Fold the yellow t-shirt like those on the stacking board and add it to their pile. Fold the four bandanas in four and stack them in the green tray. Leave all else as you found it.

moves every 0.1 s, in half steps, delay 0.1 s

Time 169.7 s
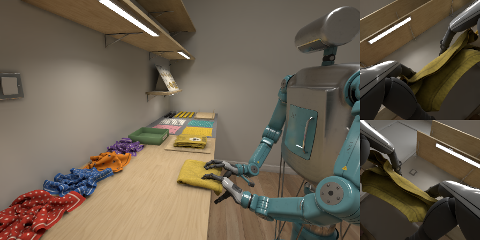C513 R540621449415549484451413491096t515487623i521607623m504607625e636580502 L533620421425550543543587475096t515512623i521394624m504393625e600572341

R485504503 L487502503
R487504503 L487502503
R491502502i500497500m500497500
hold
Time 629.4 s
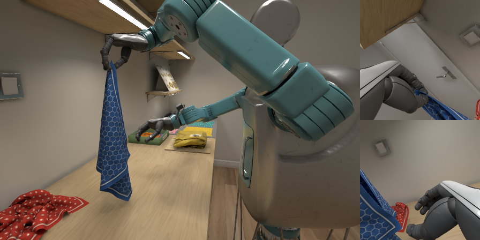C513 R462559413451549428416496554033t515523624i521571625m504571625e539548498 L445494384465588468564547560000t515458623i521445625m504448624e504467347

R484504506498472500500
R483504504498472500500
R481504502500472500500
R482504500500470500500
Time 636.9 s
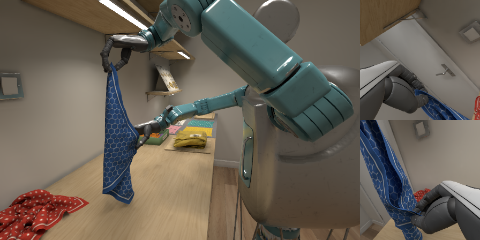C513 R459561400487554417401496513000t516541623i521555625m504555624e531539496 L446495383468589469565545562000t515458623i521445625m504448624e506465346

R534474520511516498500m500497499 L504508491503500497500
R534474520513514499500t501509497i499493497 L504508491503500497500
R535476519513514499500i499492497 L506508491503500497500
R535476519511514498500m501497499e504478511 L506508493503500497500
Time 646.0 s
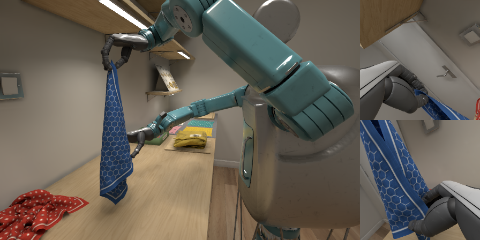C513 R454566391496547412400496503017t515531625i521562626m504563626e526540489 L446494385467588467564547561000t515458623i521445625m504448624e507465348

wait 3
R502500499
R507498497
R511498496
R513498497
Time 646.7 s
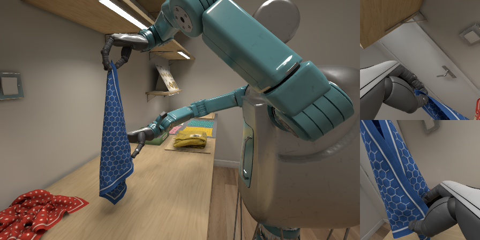C513 R454566391496547412400496503017t515531625i521562626m504563626e526540489 L446494385467588468564547561000t515458623i521445625m504448624e507465348

R515500497
R515500499
R515500499
R514498503
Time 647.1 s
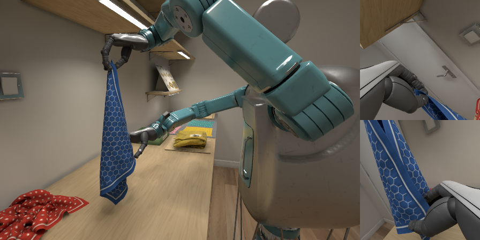C513 R457566391496547412400496503017t515531625i521562626m504563626e528542490 L446494385467588468564547561000t515458623i521445625m504448624e507465348

R513498507
R512500511
R509500513
R507498512
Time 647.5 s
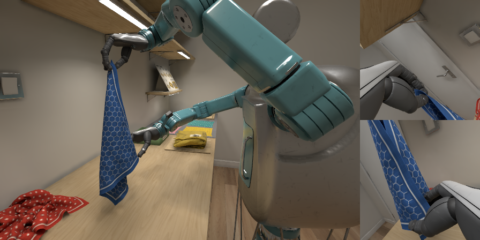C513 R460566392496547412400496503017t515531625i521562626m504563626e530543492 L446494385467588468564547561000t515458623i521445625m504448624e507465348

R504498509
R503500507
R501500504
R501500504
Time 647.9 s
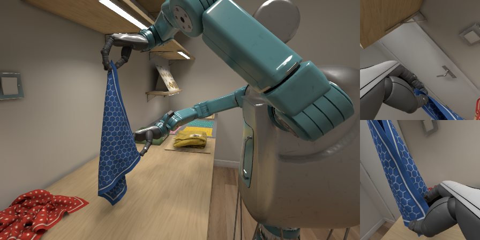C513 R461565394496547412400496503017t515531625i521562626m504563626e531543494 L446494385467588468564547561000t515458623i521445625m504448624e507465348

hold
R500500500
hold
hold
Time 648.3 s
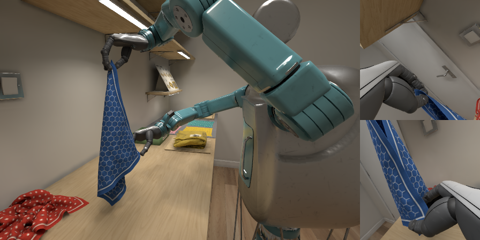C513 R461565395496547412400496503017t515531625i521562626m504563626e531542494 L446494385467588467564547561000t515458623i521445625m504448624e507465348

hold
hold
hold
hold
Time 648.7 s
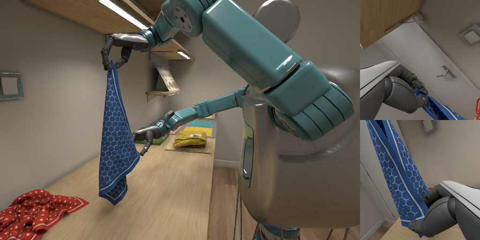C513 R461565394496547412400496503017t515531625i521562626m504563626e531542494 L446494385467588467564547561000t515458623i521445625m504448624e507465348

hold
hold
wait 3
R507500497502504500500t500499500i500502500m500501500
R514498493502506500500t500497500i500504500m500503500
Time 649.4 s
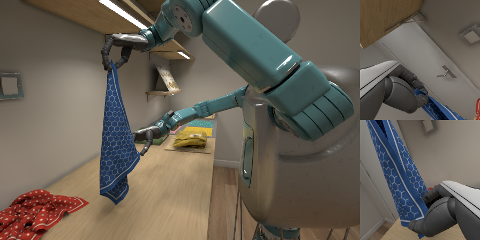C513 R461565394496547412400496503017t515531625i521562626m504563626e531542494 L446494385467588467564547561000t515458623i521445625m504448624e507465348

R521496491502508500500
R526494488502510499500i500502500e512526495
R530494487502512499500e510528492
R530494485502514500500e511530490
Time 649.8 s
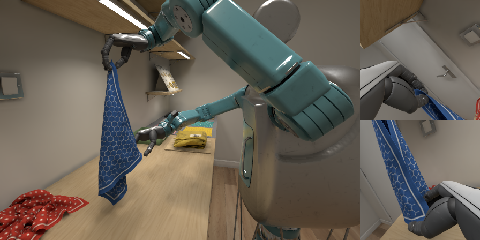C513 R465565393491548413400496508023t515528625i521566626m504566626e534548493 L446494385467588468564547561000t515458623i521445625m504448624e507465348

R530496485502514500500e510530486
R528494486504512501500e508526485
R523496489502510500500e503520486
R516498492502506500500e502514492
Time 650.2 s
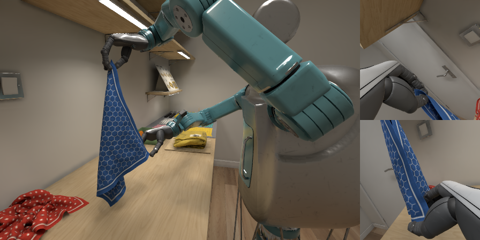C513 R471564390482550415402496518023t515528625i521566626m504566626e536554491 L446494385467588468564547561000t515458623i521445625m504448624e507465348

R509498496
hold
hold
hold
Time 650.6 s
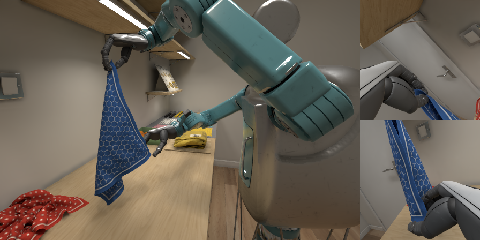C513 R473563389480550416402495520023t515528625i521566626m504566626e536555490 L446494385467588467564547561000t515458623i521445625m504448624e507465348

hold
hold
hold
hold
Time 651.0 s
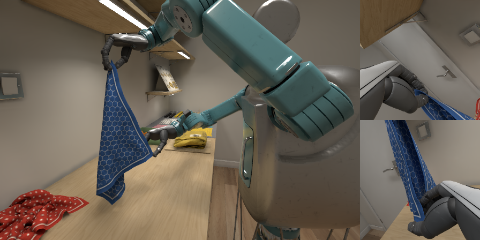C513 R473563389480550416402495520023t515528625i521566626m504566626e536555490 L446494385467588468564547561000t515458623i521445625m504448624e507465348

hold
hold
hold
hold
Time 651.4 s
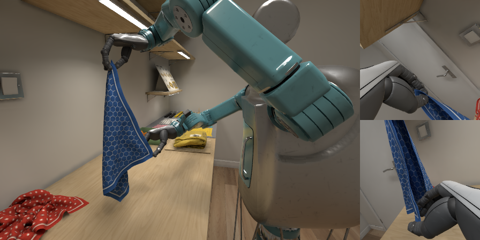C513 R473563389480550416402495520023t515528625i521566626m504566626e536555490 L446494385467588468564547561000t515458623i521445625m504448624e507465348

hold
hold
hold
hold
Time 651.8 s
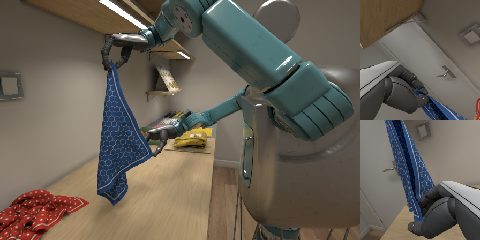C513 R473563389480550416402495520023t515528625i521566626m504566626e536555490 L446494385467588468564547561000t515458623i521445625m504448624e507465348

hold
hold
hold
hold
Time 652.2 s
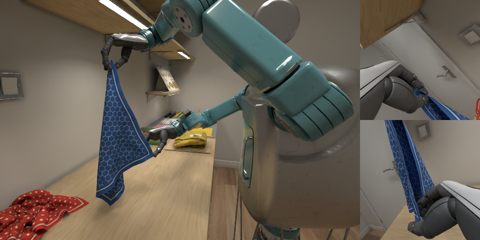C513 R473563389480550416402495520023t515528625i521566626m504566626e536555490 L446494385467588467564547561000t515458623i521445625m504448624e507465348

hold
hold
hold
hold
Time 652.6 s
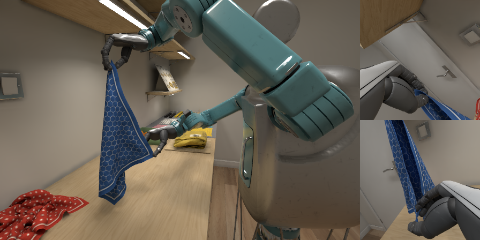C513 R473563389480550416402495520023t515528625i521566626m504566626e536555490 L446494385467588467564547561000t515458623i521445625m504448624e507465348

hold
hold
hold
hold
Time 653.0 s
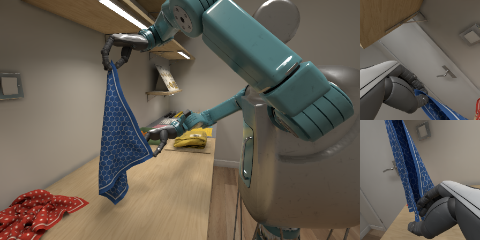C513 R473563389480550416402495520023t515528625i521566626m504566626e536555490 L446494385467588467564547561000t515458623i521445625m504448624e507465348

hold
hold
hold
hold
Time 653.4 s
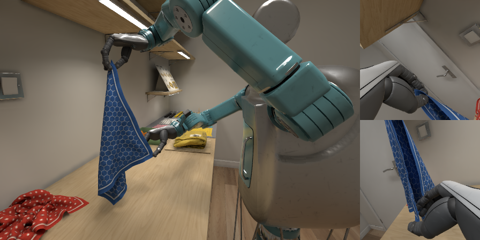C513 R473563389480550416402495520023t515528625i521566626m504566626e536555490 L446494385467588467564547561000t515458623i521445625m504448624e507465348

hold
hold
hold
Rt500502500i500498500m500498500
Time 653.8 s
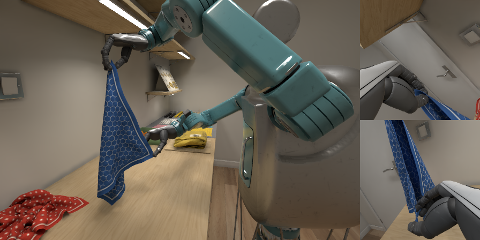C513 R473563389480550416402495520023t515528625i521566626m504566626e536555490 L446494385467588467564547561000t515458623i521445625m504448624e507465348

R496500499t500504499i500498499m500498499
R494500501t501508498i500495499m500497499
R492500500t500505500i500495500m500495500
R492502500
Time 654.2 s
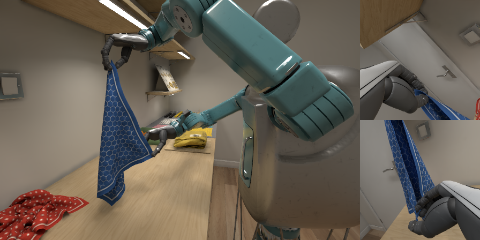C513 R472563389480550416402495520017t515532624i521563625m504564625e536555489 L446494385467588467564547561000t515458623i521445625m504448624e507465348

R492502498t500502501i500496500m500495500
R492500498t500504500i500495500m500494500
Rt500505500i500495500
Rt500505500i500495500m500495500
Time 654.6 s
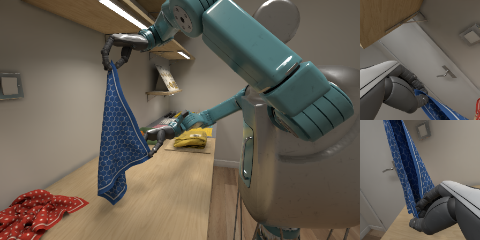C513 R471563389480550416402495520007t515536625i521558625m504558625e535555489 L446494385467588467564547561000t515458623i521445625m504448624e507465348

Rt500505500i500494500m500494500
Rt500505500i500494500m500494500
Rt500506500i500494499m500494500
Rt500507499i499493498m500495499
